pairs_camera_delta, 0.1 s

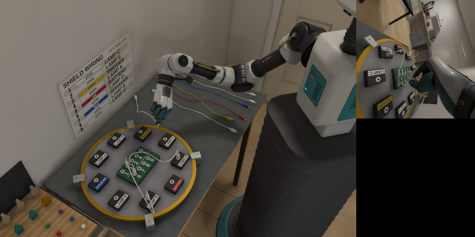R -82 6 1311, -44 79 42, 25 56 -79, 1, tips 17 36 125, 16 57 126, 6 45 63, -10 42 56, -22 42 51. Base. Camera 1142, 0 -69 -72

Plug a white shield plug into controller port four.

position x=-36 y=+9 z=-24 rotation rx=-0.1 ry=-10.3 rz=+4.3 grip=-1 thumb thumb_x=+0 thumb_y=+13 thumb_z=-4 index index_x=+2 index_y=-12 index_z=-4 middle middle_x=+0 middle_y=+0 middle_z=+0 ring ring_x=+0 ring_y=+0 ring_z=+0 little little_x=+1 little_y=-1 little_z=+1 | base forward=+0 left=+0 turn_left=+0.0
